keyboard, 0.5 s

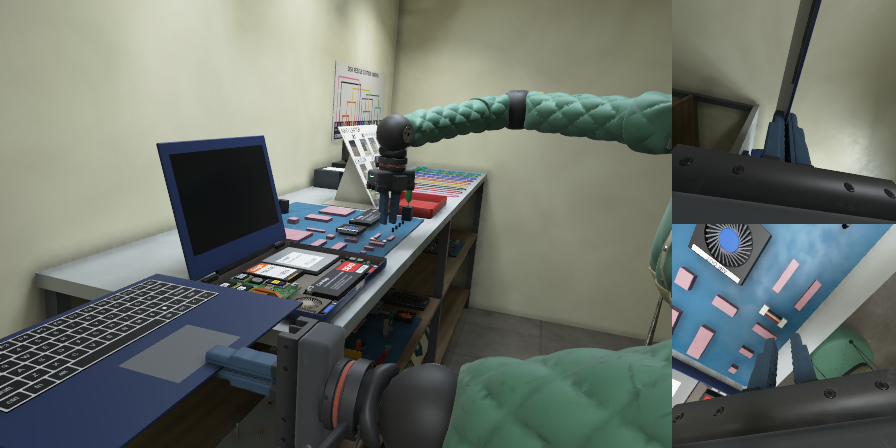R 144 271 1217, 0 100 0, 87 0 49, 17. L -99 255 456, -93 0 37, 0 -100 0, 3. Base. Camera 343, 1 23 97, 100 -6 0

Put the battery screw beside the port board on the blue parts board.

R> a37 f12 s125 q26 x3 L> x3
